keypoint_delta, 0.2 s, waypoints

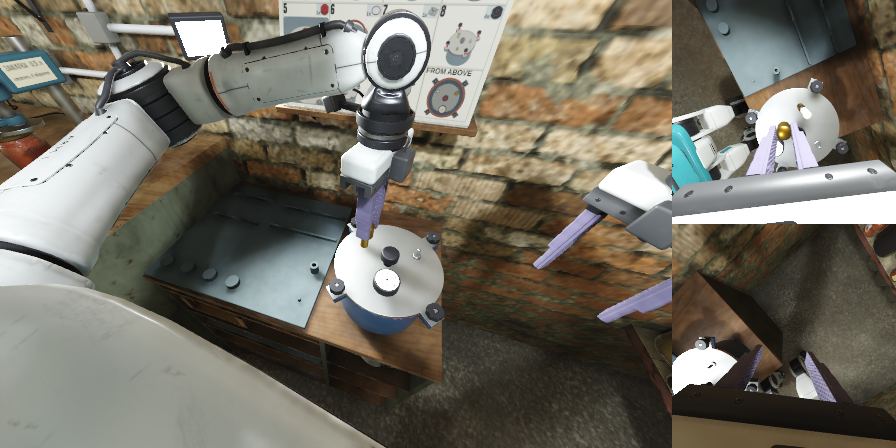R 352 298 164, 0 100 0, 40 0 -92, 80. L 58 301 282, -1 100 -1, 55 1 83, 25. Base. Head 25 46. Camera 566, 0 72 69, 100 0 0

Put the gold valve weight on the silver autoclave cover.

R500500500500500499500500499 L563506507501498492506500515 B500500500
